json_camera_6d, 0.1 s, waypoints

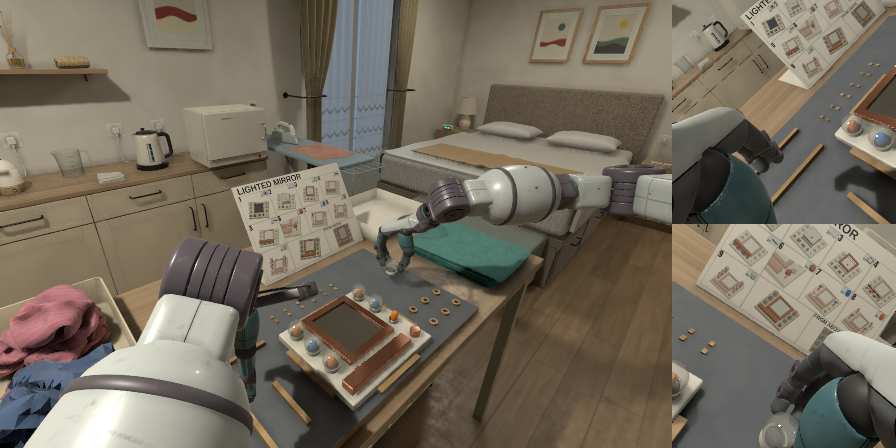R 160 107 942, -4 89 45, -68 -35 64, 30, tips 21 32 153, 34 83 155, 8 82 154. L -154 209 541, -2 90 44, 40 41 -82, 119, tips 21 12 152, 30 -128 154, 6 -128 154. Base. Camera 599, 2 -90 -44
{"right": {"position": [0.160, 0.107, 0.942], "rotation": [-0.733, 0.283, -0.619, -0.680, -0.352, 0.644], "gripper": 0.030, "thumb": [0.021, 0.032, 0.153], "index": [0.034, 0.083, 0.155], "middle": [0.008, 0.082, 0.154]}, "left": {"position": [-0.154, 0.209, 0.541], "rotation": [0.918, -0.153, 0.365, 0.395, 0.410, -0.822], "gripper": 0.119, "thumb": [0.021, 0.012, 0.152], "index": [0.030, -0.128, 0.154], "middle": [0.006, -0.128, 0.154]}, "base": [0.000, 0.000, 0.000]}

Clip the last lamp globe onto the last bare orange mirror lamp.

{"right": {"position": [0.153, 0.111, 0.868], "rotation": [-0.922, 0.162, -0.353, -0.388, -0.429, 0.816], "gripper": 0.016, "thumb": [0.024, 0.057, 0.146], "index": [0.032, 0.069, 0.151], "middle": [0.008, 0.072, 0.150]}, "left": {"position": [-0.155, 0.209, 0.542], "rotation": [0.920, -0.148, 0.363, 0.391, 0.409, -0.825], "gripper": 0.119, "thumb": [0.022, 0.012, 0.152], "index": [0.030, -0.128, 0.154], "middle": [0.006, -0.128, 0.154]}, "base": [-0.001, 0.000, 0.000]}
